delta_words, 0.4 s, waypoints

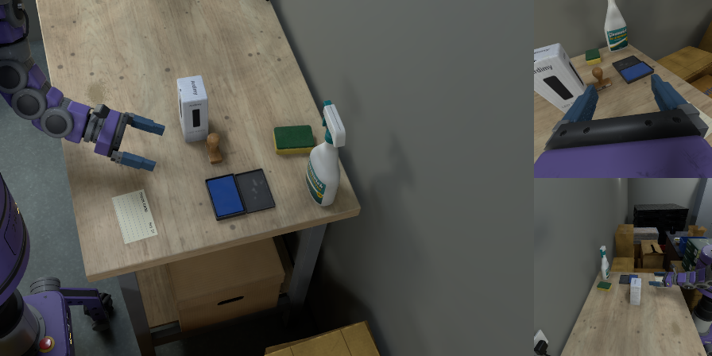R -177 1237 860, 95 30 -12, -11 -6 -99, 94. Base. Camera 1347, 5 84 54, 100 -6 0

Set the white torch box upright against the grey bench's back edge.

R left 17 down 56 away 110 tipaway 3 ccw 21 tipleft 4 B500500500
